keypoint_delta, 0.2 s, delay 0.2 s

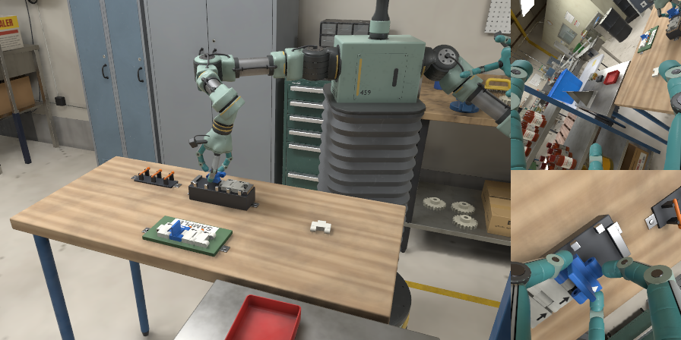R -144 576 1201, -27 95 12, -9 -15 98, 44, tips 0 -38 147, 14 8 141, -30 19 147. L 630 250 1143, -87 12 -47, -40 37 84, 142, tips 0 82 147, 71 -41 147, -71 -41 147. Base. Camera 1571, 0 43 90, 100 1 0

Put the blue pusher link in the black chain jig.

R502500499499497514502501485t500514496i500500500m513481494 L500500500500500500500500500 B500500500
